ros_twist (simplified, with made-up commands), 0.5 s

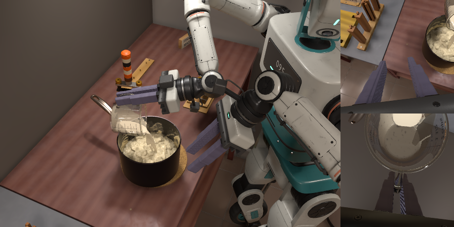R 582 -49 300, 94 -23 -24, 24 97 0, 12. L 433 197 303, 56 -9 -83, -17 -99 0, 44. Base. Camera 587 686 941, -14 -71 -69, -98 19 0

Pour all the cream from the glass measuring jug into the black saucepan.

right_twist: {linear: {x: -0.066, y: 0.017, z: 0.017}, angular: {x: -0.10, y: -0.41, z: 0.01}}
right_gripper: {position: 0.000}
left_twist: {linear: {x: 0.000, y: 0.000, z: 0.000}, angular: {x: 0.00, y: 0.00, z: 0.00}}
left_gripper: {position: 0.044}
cmd_vel: {linear: {x: 0.000, y: 0.000}, angular: {z: 0.000}}
